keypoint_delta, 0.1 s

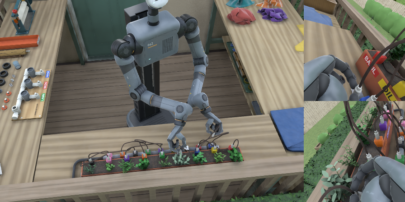R 115 1274 633, 41 52 -75, -91 31 -28, 0, tips 17 34 108, 25 55 110, 6 44 74, -13 40 67. L 320 1342 764, -19 50 -84, -97 -22 9, 0, tips 17 -34 108, 25 -57 108, 6 -45 63, -14 -43 56. Base. Camera 1412, -2 80 61, 100 3 0

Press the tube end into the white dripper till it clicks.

R500501500t501503499i500498498m500500500r500500500 L500500500504501500495499500t502491495i499507495m500500500r500500500 B500500500
